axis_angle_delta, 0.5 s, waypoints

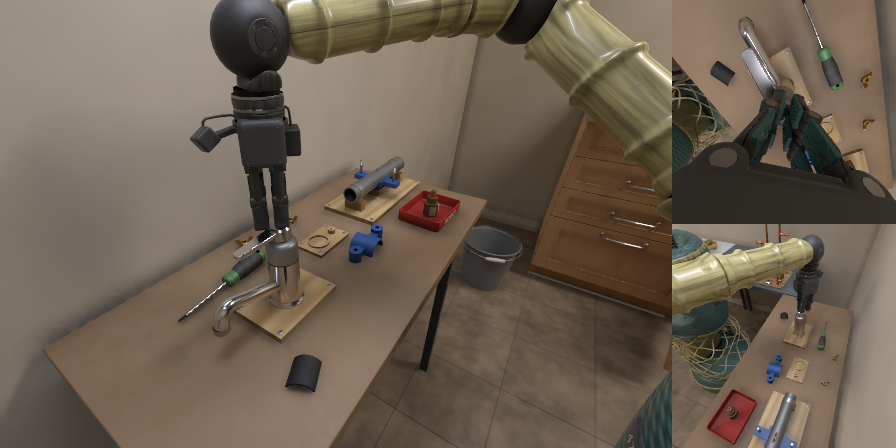R 674 7 960, 1 0 -100, 73 -68 0, 9. Camera 351 297 1199, 49 -70 -52, -82 -58 0

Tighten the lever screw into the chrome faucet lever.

position: 0.2 -1.1 -0.1; rotation: 0.01 0.00 -1.00 64.2; gripper: 0.0
